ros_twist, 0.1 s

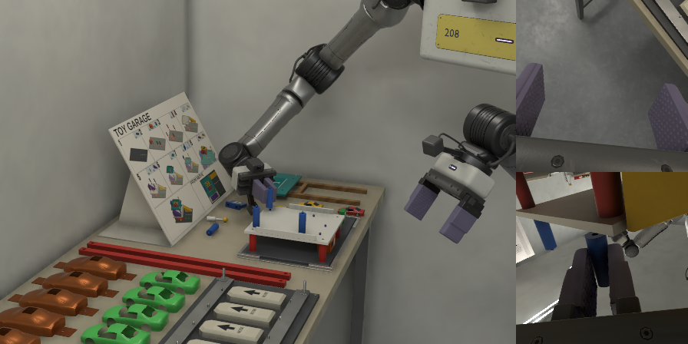R 298 -390 102, 23 96 -18, -97 24 0, 14. L 466 197 262, 54 -19 -82, -34 -94 0, 94. Base. Camera 1451 893 724, -62 -72 -31, -76 65 2

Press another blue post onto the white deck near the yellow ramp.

right_twist: {linear: {x: -0.007, y: -0.006, z: -0.016}, angular: {x: 0.00, y: 0.00, z: 0.00}}
right_gripper: {position: 0.000}
left_twist: {linear: {x: 0.000, y: 0.000, z: 0.000}, angular: {x: 0.00, y: 0.00, z: 0.00}}
left_gripper: {position: 0.094}
cmd_vel: {linear: {x: 0.000, y: 0.000}, angular: {z: 0.00}}
